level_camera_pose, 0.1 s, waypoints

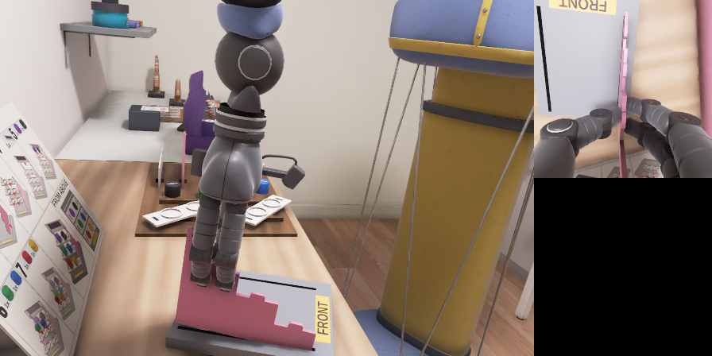R -34 302 472, -7 100 -7, -10 -7 -99, 0, tips 0 -12 176, 15 10 177, -15 9 177. Base. Camera 1198, 3 34 94, 100 -10 0
R491575368493600493490493401000t500500500i500500500m500500500 B500500500

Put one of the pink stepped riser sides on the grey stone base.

R492577368497600493489493401000t500523488i500482491m500482492
